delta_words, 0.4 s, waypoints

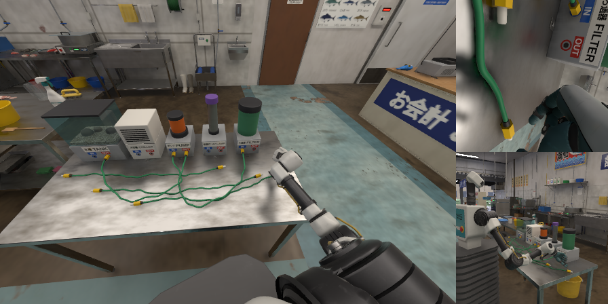R 320 604 564, 68 62 39, -63 22 74, 22, tips 15 21 124, 15 73 125, 6 44 74, -10 41 66, -22 39 59. Base. Head -24 42. Camera 659, 1 69 72, 100 -1 0

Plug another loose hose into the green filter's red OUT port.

R right 8 down 26 away 8 cw 3 close 1t500500500i500500500m500500499r500500500l500500500 B500500500 E500500
